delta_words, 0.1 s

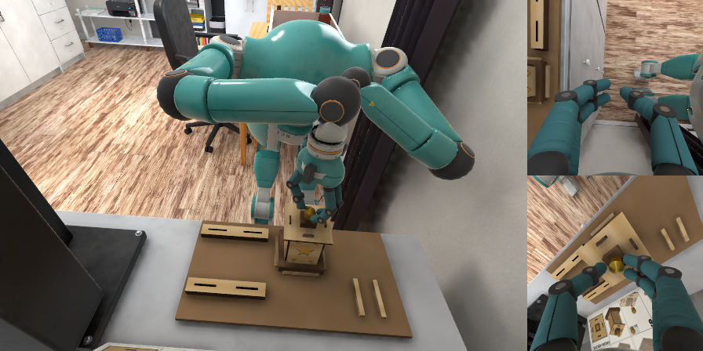R 113 417 359, -1 100 -3, 76 -1 -65, 23, tips 0 -21 146, 12 19 146, -12 20 146. L 131 470 594, -38 93 -2, 4 3 100, 12, tips 0 15 146, 12 -14 147, -12 -14 147. Camera 600, 3 68 74, 100 -4 0

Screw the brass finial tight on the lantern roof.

R right 0 tipaway 0 close 1t500502500i500499500m500498500 L right 0 open 1t500500500i500499500m500501500
